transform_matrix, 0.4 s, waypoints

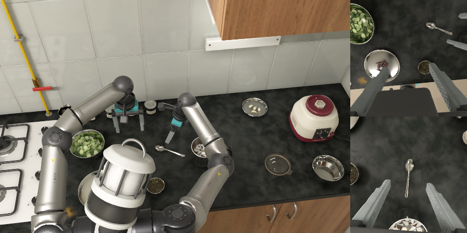R 518 -215 145, 12 26 -96, 91 -41 1, 70. L 458 -54 280, 1 0 -100, -1 -100 0, 80. Camera -421 -118 1378, 64 -8 -77, -12 -99 0
right matrix: 0.394 0.911 0.121 0.518 0.874 -0.412 0.256 -0.215 0.283 0.005 -0.959 0.145; gripper: 0.070
left matrix: 1.000 -0.013 0.013 0.458 -0.013 -1.000 -0.005 -0.054 0.013 0.005 -1.000 0.280; gripper: 0.080

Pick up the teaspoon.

right matrix: 0.410 0.905 0.112 0.517 0.874 -0.425 0.237 -0.217 0.262 0.001 -0.965 0.049; gripper: 0.026
left matrix: 0.901 -0.361 0.240 0.411 -0.318 -0.927 -0.200 -0.068 0.294 0.104 -0.950 0.205
